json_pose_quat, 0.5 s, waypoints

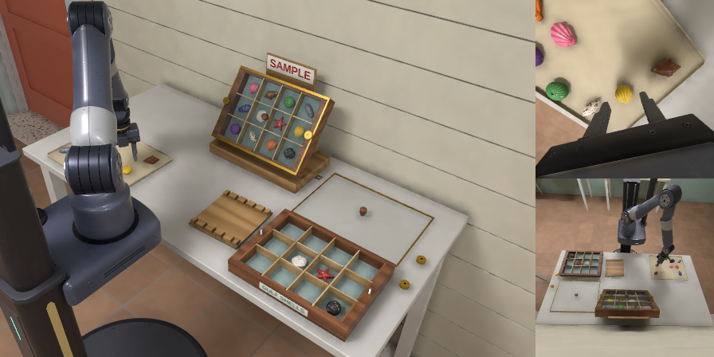R 357 304 857, 0 1 -100, 85 -52 0, 54. Base. Camera -460 -880 1840, 64 47 -61, 61 -79 3
{"arm": {"position": [0.357, 0.304, 0.857], "rotation": [0.004, -0.872, -0.490, -0.005], "gripper": 0.054}, "base": [0.000, 0.000, 0.000]}

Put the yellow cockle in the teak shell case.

{"arm": {"position": [0.357, 0.303, 0.818], "rotation": [0.004, -0.878, -0.478, -0.004]}}
